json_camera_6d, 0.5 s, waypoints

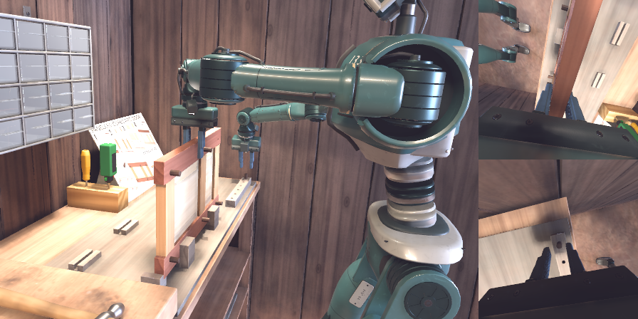R 29 22 1634, 0 90 44, 98 9 -20, 30. L -119 -17 1047, -5 97 25, -98 -10 19, 24. Base. Camera 1279, 5 -97 -24
{"right": {"position": [0.029, 0.022, 1.634], "rotation": [0.217, -0.426, 0.879, 0.976, 0.091, -0.197], "gripper": 0.030}, "left": {"position": [-0.119, -0.017, 1.047], "rotation": [-0.210, 0.232, -0.950, -0.977, -0.097, 0.192], "gripper": 0.024}, "base": [0.000, 0.000, 0.000]}

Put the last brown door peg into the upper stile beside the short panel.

{"right": {"position": [0.028, 0.058, 1.645], "rotation": [0.217, -0.429, 0.877, 0.976, 0.092, -0.196], "gripper": 0.030}, "left": {"position": [-0.119, -0.017, 1.047], "rotation": [-0.210, 0.231, -0.950, -0.976, -0.099, 0.191], "gripper": 0.000}, "base": [0.000, 0.000, 0.000]}
